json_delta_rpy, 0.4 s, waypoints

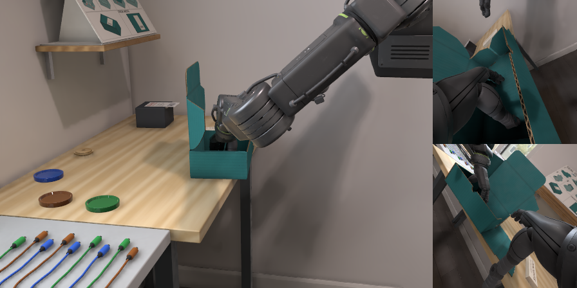R 437 -263 854, 35 18 -92, 72 58 38, 81, tips 13 -31 89, 18 110 90, 3 111 91, -11 111 87, -26 105 69. L 485 -45 793, 6 2 -100, -51 86 -2, 81, tips 9 6 103, 17 -89 104, 4 -90 105, -11 -90 102, -24 -88 86. Base. Camera 20 1153 1221, 37 -89 -28, -93 -37 -3

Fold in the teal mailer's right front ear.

{"right": {"position": {"x": -26.9, "y": -0.1, "z": -15.0}, "rotation": {"roll": 7.1, "pitch": -4.2, "yaw": -16.3}, "thumb": {"thumb_x": 0.2, "thumb_y": 0.1, "thumb_z": -0.8}, "middle": {"middle_x": 0.1, "middle_y": -0.5, "middle_z": 0.9}, "little": {"little_x": 0.3, "little_y": -0.3, "little_z": 1.2}}, "left": {"position": {"x": -4.5, "y": 11.1, "z": -8.0}, "rotation": {"roll": 0.5, "pitch": 0.6, "yaw": -1.4}, "grip": 0.86, "thumb": {"thumb_x": 2.5, "thumb_y": -13.6, "thumb_z": 3.2}, "index": {"index_x": 0.0, "index_y": 10.0, "index_z": 3.0}, "middle": {"middle_x": -0.5, "middle_y": 6.0, "middle_z": 0.9}, "ring": {"ring_x": 0.0, "ring_y": -0.1, "ring_z": 0.0}, "little": {"little_x": 0.0, "little_y": -0.2, "little_z": 0.1}}, "base": {"forward": 0.1, "left": -0.2, "turn_left": 0.0}}
